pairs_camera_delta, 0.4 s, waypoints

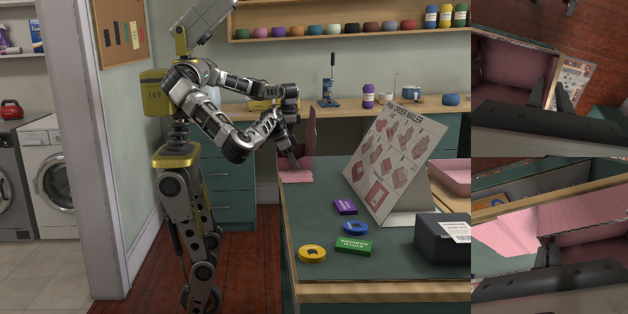R 226 32 1482, 47 85 24, 4 -30 95, 2. L 223 -63 1631, 6 95 30, 3 -30 95, 24. Base. Camera 1375, -5 -95 -30

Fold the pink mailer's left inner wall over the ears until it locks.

R: position x=+1 y=+0 z=+0 rotation rx=+0.0 ry=-0.3 rz=-0.2 grip=-2 | L: position x=+2 y=+35 z=+11 | base forward=+0 left=+0 turn_left=+0.0
